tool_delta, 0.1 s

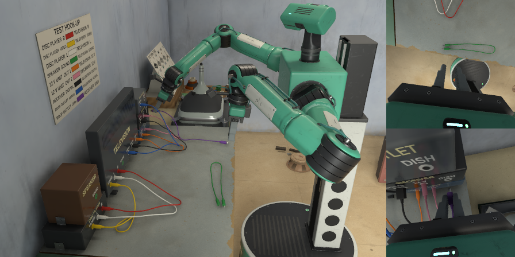R -204 691 1624, -49 87 6, 11 0 99, 12. L 117 535 1026, -14 99 1, 11 0 99, 22. Base. Camera 809, -1 44 90, 100 2 0

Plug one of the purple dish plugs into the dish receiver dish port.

R505500504500499500488 L500500500
